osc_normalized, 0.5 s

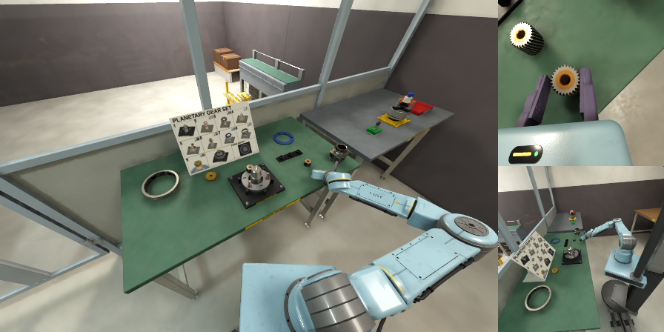R 606 -188 29, 81 -10 -58, -12 -99 0, 41. Base. Head 2 46. Camera 21 187 672, 70 2 -72, 3 -100 0

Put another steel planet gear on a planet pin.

[-0.002, 0.008, -0.004, 0.000, 0.000, 0.000, 0.98, 0.000, 0.000, 0.000, 0.000, 0.000]
